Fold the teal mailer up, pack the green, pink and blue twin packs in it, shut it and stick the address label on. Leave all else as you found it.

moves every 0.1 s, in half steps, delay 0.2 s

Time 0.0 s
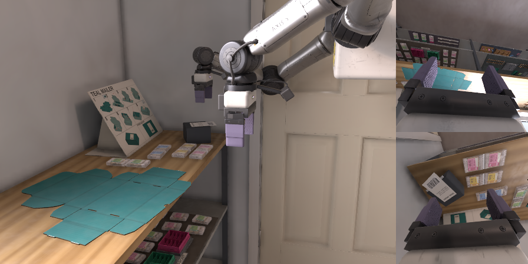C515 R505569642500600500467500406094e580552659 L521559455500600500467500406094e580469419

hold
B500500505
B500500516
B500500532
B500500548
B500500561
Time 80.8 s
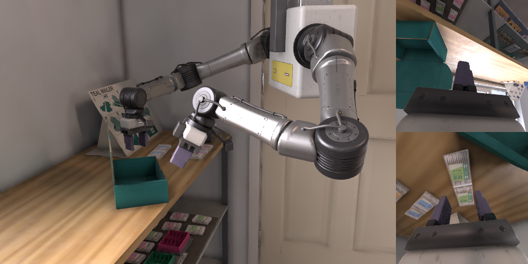C515 R441602580500600500433500426056e489545645 L483583481450587498503500400000e569558433

R498518499
R500504500
hold
hold
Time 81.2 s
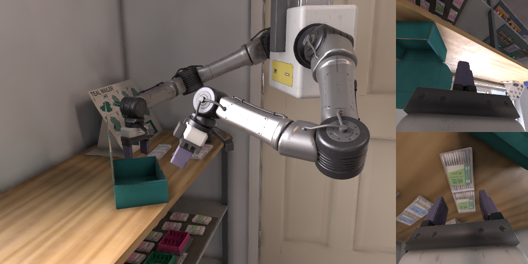C515 R441609580500600500434500425067e491549644 L483583481450587498503499400000e569558432

hold
R501526502500504500494
R501550502500508500500
R503556503500510500500e507520490
R501542502500508500500
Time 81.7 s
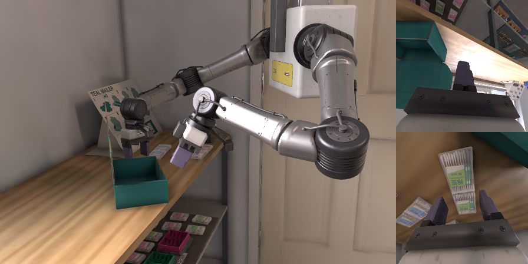C515 R441612581500600500433500426067e491550644 L483583481450587498503500400000e569558432

R499524502
hold
hold
R500498500500500500474
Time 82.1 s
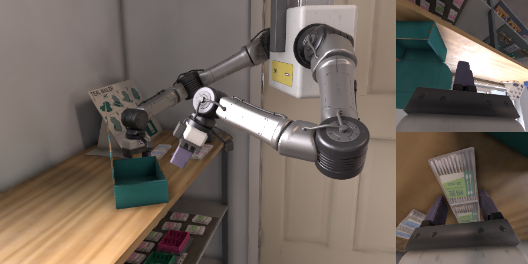C515 R441620581500600500430500429064e492553642 L483583481450587498503500400000e569558432

hold
hold
hold
R500500500
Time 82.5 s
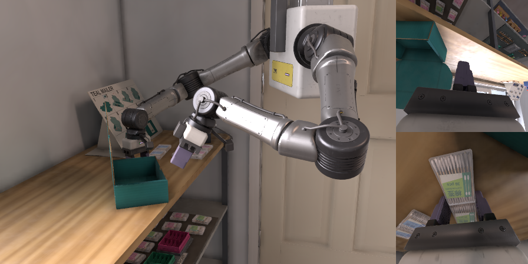C515 R442620581500600500430500429049e492553642 L483583481450587498503500400000e569558432

hold
hold
R500472500
R500442500
R498414499
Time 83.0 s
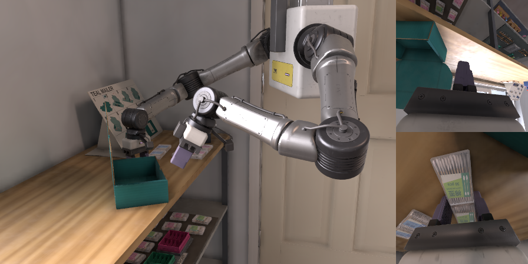C515 R442620581500600500430500429046e492553642 L483583481450587498503500400000e569558432

R501404498500502500500
R512410479500516500500e484460504
R523430456500532500500
R533460428501546498500
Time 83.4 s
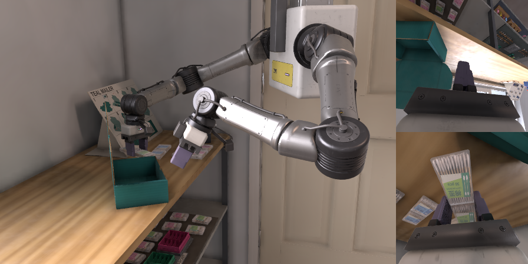C515 R442604581500600500429500429046e490547646 L483583481450587498503500400000e569558432

R536482408501550498500
R532494395500538500500
R520496391499526502500
R514498390500518500500e501494399
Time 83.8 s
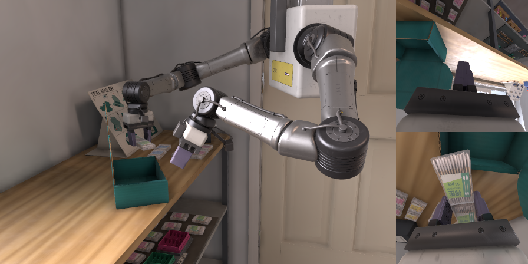C515 R447594568500600500412500453046e488545638 L483583481450587498504499400000e569558432

R514498392500516500500e505490393
R516496392499516502500e513490396
R515500400499516502500e518492397
R510516428500512500500e522498423
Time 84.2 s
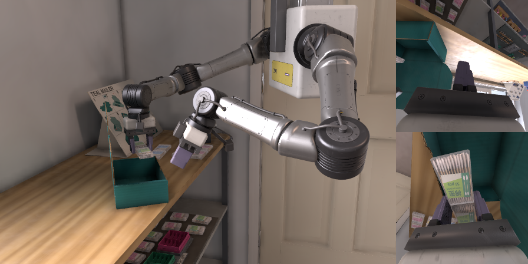C515 R451594545501600500406501467046e488544617 L483583481450587498504499400000e569558432

R505530460500506500500e518506451
R502528486
R499514496
hold
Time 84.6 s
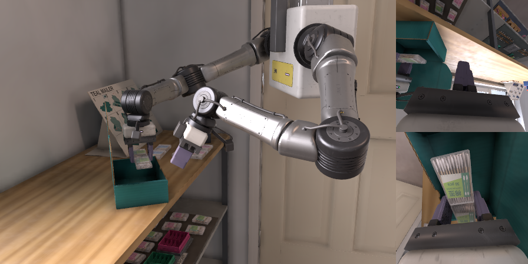C515 R453596529501600500403501475046e492544600 L483583480450587498504499400000e569558432

hold
R500500500
hold
R500504500
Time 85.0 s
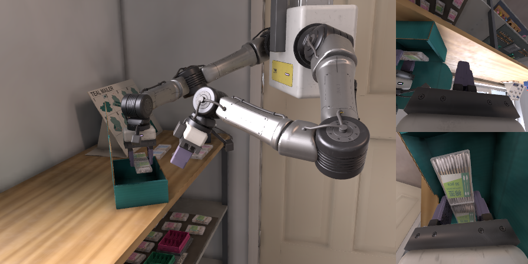C515 R452598528500600500403500475046e492544599 L483583481450587498503500400000e569558432

R500528500
R500554500
R502566499
R502564499
R501554498
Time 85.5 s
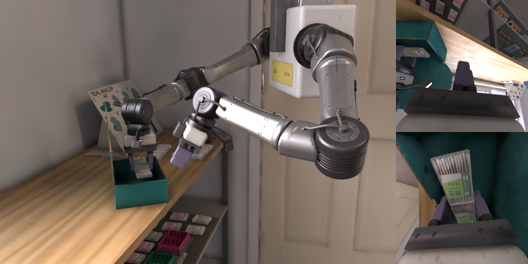C515 R452604529500600500403500475046e494547598 L483583481450587498504499400000e569558432

R498544499
R498532499
R500526500500500500516
R500516500
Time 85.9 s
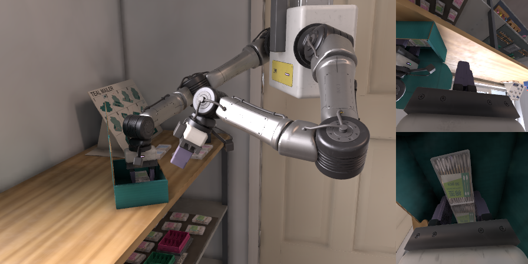C515 R453615528500600500403500475046e498551594 L483583481450587498504499400000e569558432

hold
hold
hold
hold
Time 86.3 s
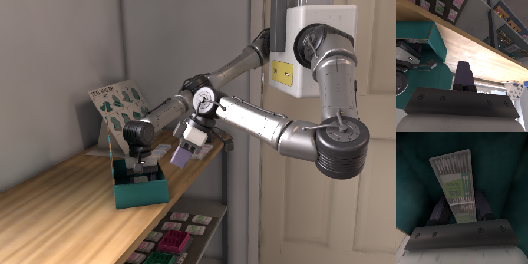C515 R453619528500600500403500475056e499553592 L483583481450587498503499400000e569558432

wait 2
R500462500
R500424500e472472534
R502398507e462460547
R507398519500496500504
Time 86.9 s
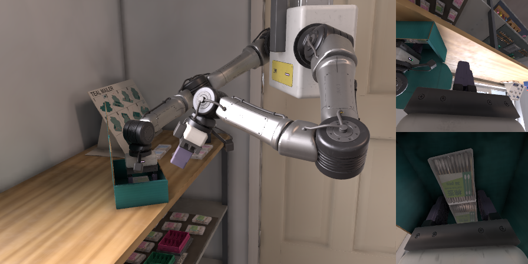C515 R453617528501600500403501475062e498552593 L483583481450587498503499400000e569558432

R521418537500474494500
R532448557501450488500
R542476574500434484500
R547492586500428484500 L500500500
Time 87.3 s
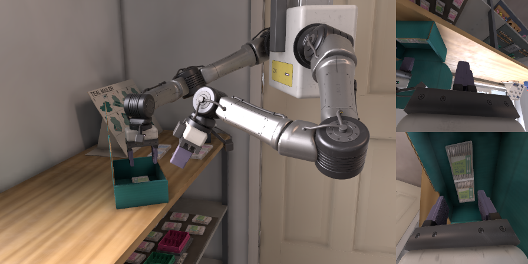C515 R455597532501600500405501469063e491545605 L483583481450587498503500400000e569558432

R551502593501426482500e490504595
R552502596501426482500
R550502595501424482500
R550502595501424482500
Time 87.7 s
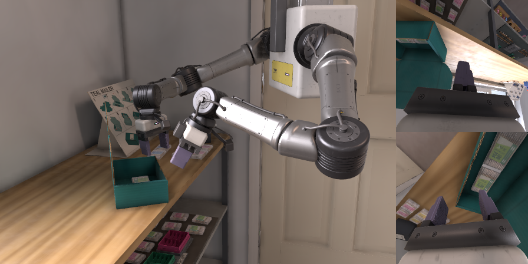C515 R464594548511599503432510428066e488546623 L483583481450587498503500400000e569558432

R550502595501426482500
R550502595499426481500
R550504595501424482500e509488577
R550502595501424482500e509480573
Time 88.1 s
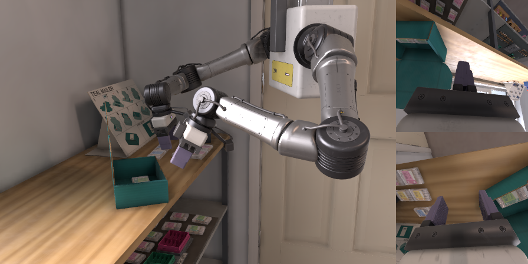C515 R475594568519598511480515403066e489546641 L483583481450587498503500400000e569558432

R548502596501426482500e505462570
R548502596501426482500e509462571
R548500596501424482500e516470571
R548502596501424482500 L501500498
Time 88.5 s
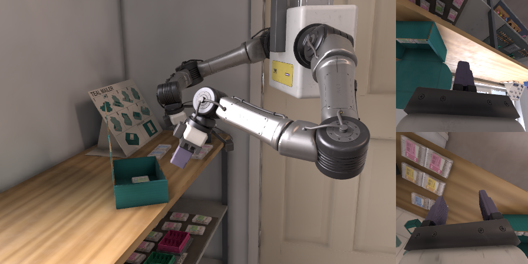C515 R485594587521595522534514407066e491542657 L483583481450587498503500400000e569558432

R548502596501426482500
R547504592500428484500
R540520580500436485500
R530540562501448488500
